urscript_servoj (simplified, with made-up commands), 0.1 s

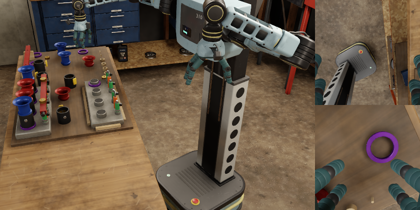R joints 100 92 -112 67 -85 79 -63, 349 -660 936, 0 1 -100, -79 -61 -1, 57, tips 19 -37 131, 19 37 131, -19 37 131, -19 -37 131. L joints 128 82 -97 117 -71 114 9, 355 351 1171, 0 0 -100, 87 -50 0, 112, tips 19 66 131, 19 -66 131, -19 -66 131, -19 66 131. Torso joints 733. Base. Camera 1055 1071 1702, -48 -69 -54, -82 57 1
right: servoj([1.7524, 1.6039, -1.9598, 1.1738, -1.4809, 1.3803, -1.0915])
right: rq_move(125)
right: set_thumb([0.019, -0.037, 0.131])
right: set_index([0.019, 0.037, 0.131])
right: set_middle([-0.019, 0.037, 0.131])
right: set_ring([-0.019, -0.037, 0.131])
left: servoj([2.2258, 1.4375, -1.6915, 2.0485, -1.2310, 1.9889, 0.1577])
left: rq_move(0)
left: set_thumb([0.019, 0.066, 0.131])
left: set_index([0.019, -0.066, 0.131])
left: set_middle([-0.019, -0.066, 0.131])
left: set_ring([-0.019, 0.066, 0.131])
set_torso([0.733])
set_base([0.000, 0.000, 0.0000])

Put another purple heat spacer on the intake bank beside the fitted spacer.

right: servoj([1.7029, 1.5352, -1.9857, 0.9889, -1.4089, 1.3333, -1.2191])
right: rq_move(124)
